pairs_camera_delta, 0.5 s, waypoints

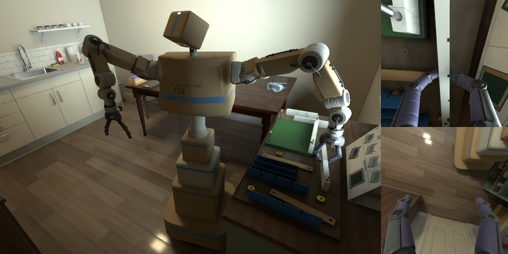R -397 43 1117, 6 87 50, 95 10 -29, 126, tips 0 -74 146, 0 74 147. L 634 156 960, 6 87 49, 90 17 -41, 13, tips 0 14 145, 0 -15 146. Base. Camera 713, -6 -87 -49

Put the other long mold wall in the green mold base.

R: position x=+0 y=+0 z=+0 | L: position x=-6 y=-89 z=-51 grip=-13 thumb thumb_x=+0 thumb_y=-27 thumb_z=-15 index index_x=+0 index_y=+39 index_z=-25 | base forward=+0 left=+0 turn_left=+0.0
